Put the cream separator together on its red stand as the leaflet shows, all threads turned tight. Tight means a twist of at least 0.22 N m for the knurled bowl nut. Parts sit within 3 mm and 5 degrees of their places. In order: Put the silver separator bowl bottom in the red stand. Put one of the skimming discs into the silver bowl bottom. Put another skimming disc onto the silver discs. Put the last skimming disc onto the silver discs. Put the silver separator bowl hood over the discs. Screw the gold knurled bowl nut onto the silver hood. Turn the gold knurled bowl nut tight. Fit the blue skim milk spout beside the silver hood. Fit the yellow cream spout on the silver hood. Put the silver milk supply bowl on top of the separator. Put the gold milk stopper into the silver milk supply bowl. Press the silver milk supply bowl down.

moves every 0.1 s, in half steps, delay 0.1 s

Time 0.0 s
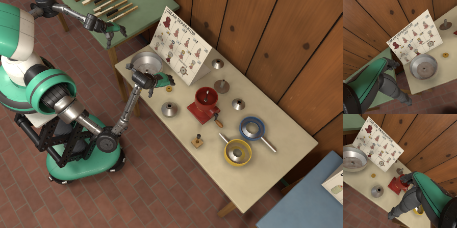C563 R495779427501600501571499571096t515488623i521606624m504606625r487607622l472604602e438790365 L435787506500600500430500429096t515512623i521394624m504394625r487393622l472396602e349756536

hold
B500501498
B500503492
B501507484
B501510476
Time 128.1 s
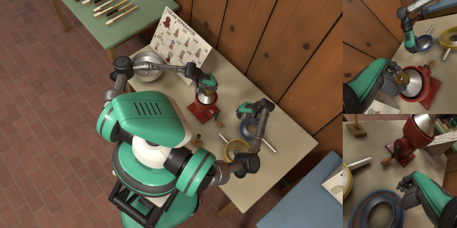C563 R614858425515598489420518558021t515529624i521565626m504565625r487566622l472568609e595808343 L557819447500600500401500483029t518473624i522428626m503431624r487435622l473433609e450779455

R498532499t500505500i500494500m500495500r500494500l500494500 Lt499501500i500499500r500498500l500498500
R500524500i500493499r500494500l500494500 Lm500499500
R500512500t500504500i500493499m500495500r500494500l500494500 L498498499500502500500t499501500i500499500m500499500r500498500l500498500
Rt500504500i500494500m500495500r500494500l500494500 Lt499505500i500496500m500495500r500495500l500495500
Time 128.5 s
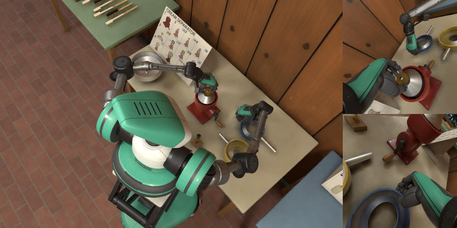C563 R614865425515598489420518558011t515533624i521558625m504561625r487560622l472562609e594810344 L557819447500600501401500484033t518476624i522426626m503429625r487433622l473431609e450779455

Rt500504500m500495500r500494499l500494500 L500496500t498510500i499494500m501491501r500489500l500490500
Rt500504500i500501500m500495500r500494499l501494500 Lt498507500i499496500
Rt500505500m500495500 Lt498503500i499500499m501498500
Rt500500499m500495500 Li500502500m500502500
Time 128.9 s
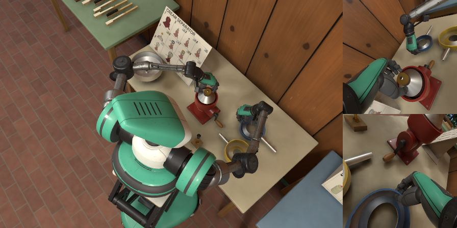C563 R614865425515598489420518558003t515537625i521556626m504555625r487552621l472554610e593810344 L557818447500600501401500485048t516484624i521421626m504420625r487423622l473421609e450779455

Rt501511496i499491498m500498499r500497500l500497500 Li500502500
Rt503524489i499485494m500495496
R500498500t504532484i498481492m501493495 L498498499
R500484500500502500500i498483492 L498486499
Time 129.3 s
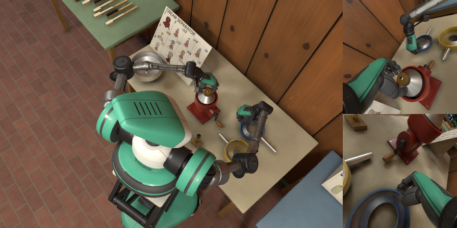C563 R614865425515598489420518558000t516540624i522554625m504553625r487549621l472551610e594810344 L557819447500600501401500485046t515483624i521423626m504423625r487422622l473421609e450779455

R500468500500506500500m501492496 L497472500
R501456498500518500500r501495498 L489454505501500498500
R501450498500532500500r502493497 L474446513501500496500t500497500i500504500m500503500r500503500l500502500
R500444500498538499500 L444462531500500493500t500495500i500506500m500505500r500505500l500505500
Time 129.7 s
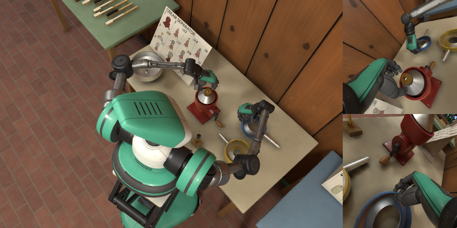C563 R615859425514598489424518563000t517539624i527550624m505554625r487551622l472551610e595809342 L556813447501600501401501485045t515483624i521423626m504423625r487422622l473421609e449777455

R500444500498538499500 L417488549500500493500i500506500m500505500r500506500
R499444502498538499500 L401510557500500493500t499496500i500505500m500505500r500506500l500505500e387504487
R499446502498540499500 L401522557500500493500t499496500m500504500l500504500e388502478
R499446502498540499500t503532484i492485493 L405528555500500493500t499500500m500501500e393504468
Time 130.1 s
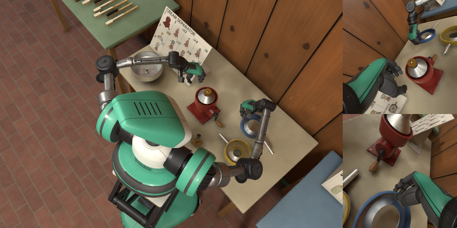C563 R614846425510598485448518584000t517539624i528550624m505553625r488549622l472551610e597809337 L537810458507600502401507485033t515478624i521431626m504429625r487430622l473427609e430777454

R499446502500538500500 L406530554500500493500t501493499i500504499m500502500e400502461
R497446505500538500500 L406530554501500491500t500498500i500501500m500501500e405496455
R494448505498538499500i498482491r500499499 L405532555501500491500t500496499i500502499e414492452
R490446508498538499500 L405532555500500493500t500501500i500498500
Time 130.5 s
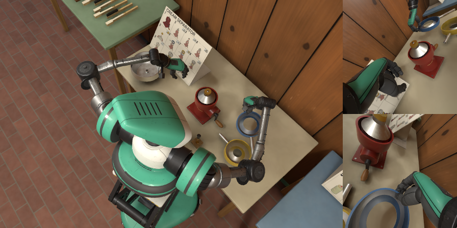C563 R614836425505598484471517594000t516540624i521554626m505553624r489545620l472551610e599807334 L519815467513599503402513485026t515474624i521433625m504431625r487431622l473429609e408777445

R489448509497538500500 L405532555500500493500
R485450511497538500500i502484493m500493497 L405530555500500493500
R481452513498538499500 L405532555500500493500
R478454517498538499500 L405532555500500493500
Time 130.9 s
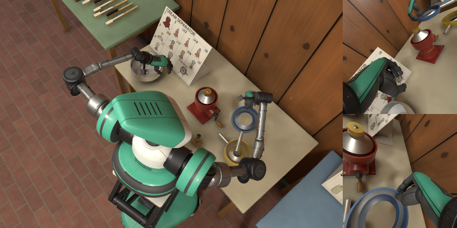C563 R611825427500598482499518598000t516540624i517553625m505552624r489545619l472551610e599805335 L499822479519598503403519485028t515474624i521432625m504431625r487431622l473429609e394774434

R476456517499540502500t503530484i502483492 L404532553501500491500
R472460519499540502500 L406532554501500491500
R469464523498538499500 L405532555500500493500
R466466525498538499500 L406532554500500493500
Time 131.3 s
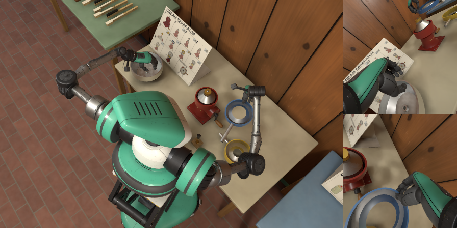C563 R605815431494598483532518593000t516540624i519554625m505553625r489545619l472551610e599803341 L475830492526596504405526485028t515474624i521432625m504431625r487431622l473429609e388771428

R464470526498538499500 L406532554501500491500
R462474527499538502500t502530485i501482492 L406532554501500491500
R462478527499538502500 L410530552502500494500
R462480527498538499500 L426524543502500494500
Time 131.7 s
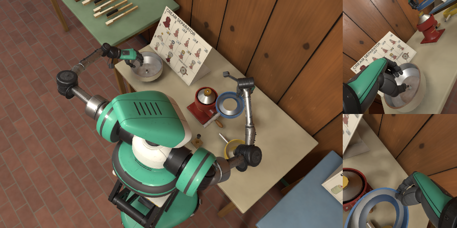C563 R596809437490598486557518580000t516540624i516554625m505553625r489545619l472551610e596801350 L455836503532595505407533485028t515474624i521432625m504431625r487431622l473429609e388771427

R460482528498538499500 L447518531
R458482529499538502500e479478547 L470510515501500498500
R458484529499538502500t501530485i503481492e488466541
R459488527499538502500e491458537
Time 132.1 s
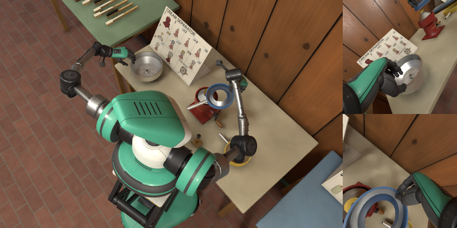C563 R587805443486598489577518561000t516540624i517554625m505553625r489545619l472551610e591798360 L445840508535593506408536485028t515474624i521432625m504431625r487431622l473429609e390774430

R459492527497538500500e489456536
R459500527500538500500e489454534
R463516525500536500500i499484492m499493496e490460528 L500500500
R478544514499524502500e503474507
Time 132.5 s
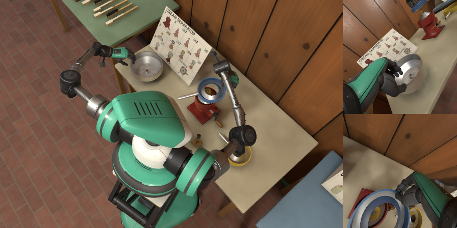C563 R578805449484598493592517536000t516540624i521553625m505553625r488546620l472551610e589789368 L445840508535594506408535485028t515474624i521432625m504431625r487431622l473429609e390774430

R492568504499512502500e512490489
R500564497e512504484
R500544497e505512489
R498522499e502510494
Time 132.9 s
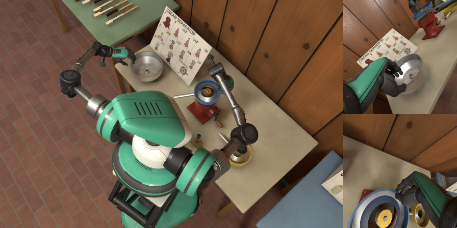C563 R577818450483598494594518528000t516540624i521553625m503553624r488546620l472551610e590786368 L445839508535594506408535485028t515474624i521432625m504431625r487431622l473429609e390774430

hold
Rt499530485m501494497r500498499
hold
hold
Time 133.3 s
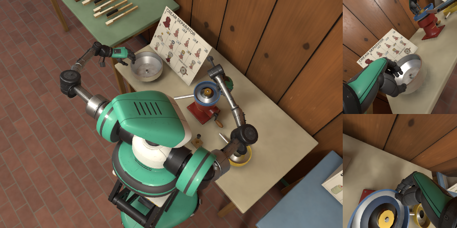C563 R576820451483598494594518528000t516540624i521553625m504553624r488546620l472551610e590787367 L445840508535594506408535485028t515474624i521432625m504431625r487431622l473429609e390774430

hold
hold
R503500500500502503500
R504504501499506504500
R504508501498506506500
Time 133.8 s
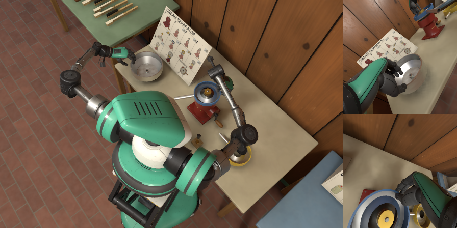C563 R577820451483598495594518528000t516540624i521553625m504553624r488546620l472551610e590787367 L445840508535594506408535485028t515474624i521432625m504431625r487431622l473429609e390774430

R501510498r501497498
R501510498
R500510500500500500500
R500510500
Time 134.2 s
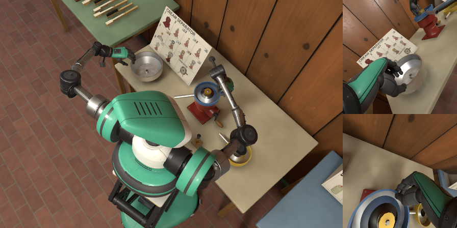C563 R577822451480598494595521525000t516540624i521553625m504553624r488546619l472551610e590789367 L445840508535594506408535485028t515474624i521432625m504431625r487431622l473429609e390774430

R498510499499500504500
R501510498498500506500
R503510500498500506500t498529485r500498499
R503510500500500507500
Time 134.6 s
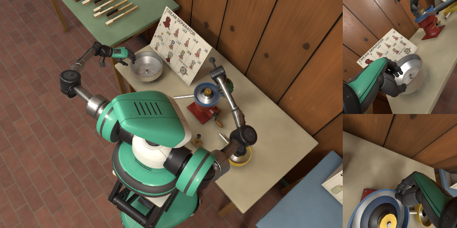C563 R577824451478597494594522525000t516540624i521553625m504553624r489546619l472551610e589790367 L445840508535594506408535485028t515474624i521432625m504431625r487431622l473429609e390774430

R503510500500500507500
R501506498
hold
R500498500
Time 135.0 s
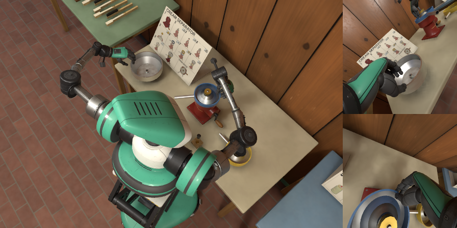C563 R577827451475597493593526525000t516540624i521553625m504553624r488546619l472551610e590791366 L445840508535594506408535485028t515474624i521432625m504431625r487431622l473429609e390774430

hold
Rt498525489i498486494m501495498
Rt498511496i499494498m500498499r500499499
Rt500499500i501500500m499500500r500501500
R500500500i502501500m500501500l500501500
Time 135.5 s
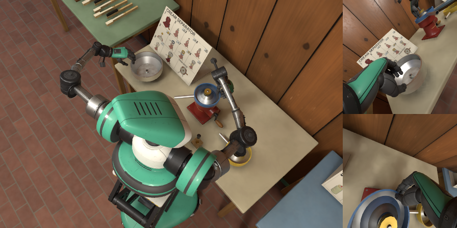C563 R577827451475597493593526525000t515539624i520554625m504553625r488546619l472551610e590791366 L445840508535594506408535485028t515474624i521432625m504431625r487431622l473429609e390774430

Rt500499500i501502500m500502500r500502500l500503500
Rt500499500i500502500m500503500r500503500l500503500
hold
Rt500500499l500501500
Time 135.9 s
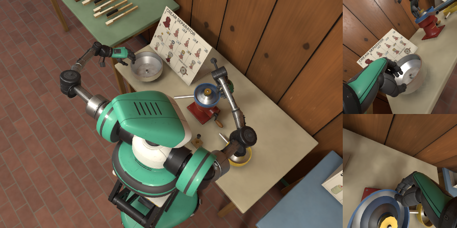C563 R577827451475596493593526525004t516536625i522556625m504556625r488549619l472554610e589791367 L445840508535594506408535485028t515474624i521432625m504431625r487431622l473429609e390774430

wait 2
Rt500499500i500502500m500501500r500501500l500502500
R501498498t500493500i500508500m500507500r500512501l499510500
R501496498l500511500
R500486500r500510501
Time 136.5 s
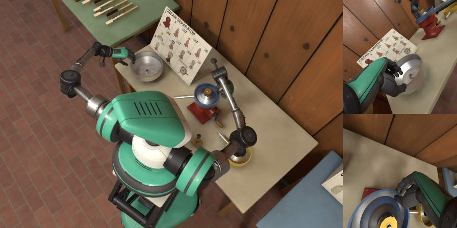C563 R577827451475596493593526525013t516532624i521561625m503561625r488556620l472560610e590791366 L445840508535594506408535485028t515474624i521432625m504431625r487431622l473429609e390774430

R500474500t499498501m500502501r499506501l501505500
R501456498
R503442492t500499500i500501500m501502500r500503501l500502500e510464500
R518458464500498497500e536456469
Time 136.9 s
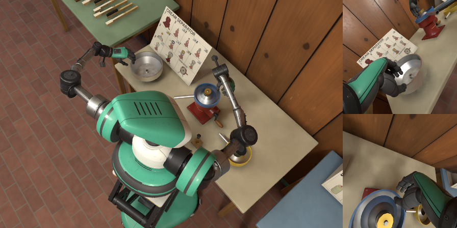C563 R578820450475596493593526525020t515529625i521564625m503564626r487565621l473567610e590789367 L445840508535594506408535485028t515474624i521432625m504431625r487431622l473429609e390774430

R539488430500496497500m500501500e559462429
R551518411501494498500e560486408
R552534409501494498500e549504402
R548546411498494499500
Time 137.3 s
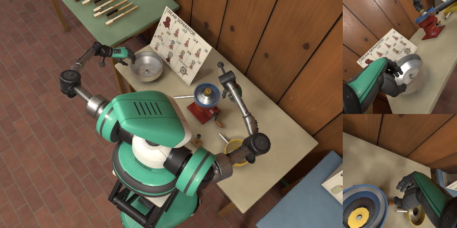C563 R585817438477597494593524527022t515528624i521565625m504565625r488566622l472568610e600782355 L445840508535594506408535485028t515474624i521432625m504431625r487431622l473429609e390774430

R545550415498494499500
R546548417500494497500
R547548416501494498500
R547548416501494498500
